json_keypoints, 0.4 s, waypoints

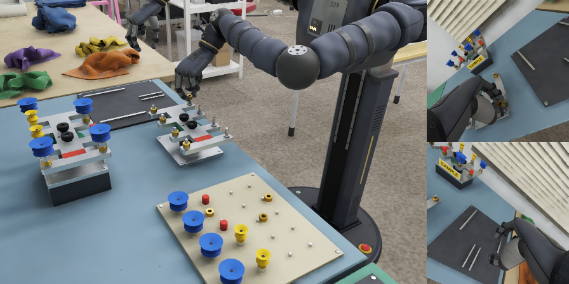R 536 -349 183, 0 0 -100, 100 0 0, 37, tips 15 21 124, 24 72 125, 6 73 125, -10 40 66, -21 39 59. L 499 -113 99, -1 -1 -100, -100 -9 1, 11, tips 15 -33 124, 24 -58 125, 7 -58 125, -10 -42 56, -22 -41 51. Base. Camera 934 791 547, -42 -74 -52, -87 49 1
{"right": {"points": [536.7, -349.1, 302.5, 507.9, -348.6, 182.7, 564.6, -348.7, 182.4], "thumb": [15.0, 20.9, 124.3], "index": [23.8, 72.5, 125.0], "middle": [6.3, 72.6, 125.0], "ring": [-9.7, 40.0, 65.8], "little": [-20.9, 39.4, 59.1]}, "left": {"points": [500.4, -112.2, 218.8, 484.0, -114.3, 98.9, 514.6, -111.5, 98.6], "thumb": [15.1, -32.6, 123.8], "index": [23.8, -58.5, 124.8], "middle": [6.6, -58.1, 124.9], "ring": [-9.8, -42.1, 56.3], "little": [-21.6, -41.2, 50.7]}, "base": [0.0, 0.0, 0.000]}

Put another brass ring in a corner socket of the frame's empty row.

{"right": {"points": [536.8, -348.9, 302.6, 507.9, -348.4, 182.7, 564.7, -348.4, 182.4], "thumb": [14.9, 20.7, 124.1], "middle": [5.9, 72.7, 125.9], "ring": [-9.8, 39.9, 65.7], "little": [-21.4, 39.6, 58.6]}, "left": {"points": [501.1, -111.6, 208.1, 490.0, -113.4, 88.2, 509.9, -111.5, 88.0], "thumb": [14.2, -40.6, 121.8], "index": [23.8, -55.5, 124.8], "middle": [5.6, -53.1, 122.9], "ring": [-9.8, -43.1, 55.3], "little": [-21.6, -42.2, 50.7]}}
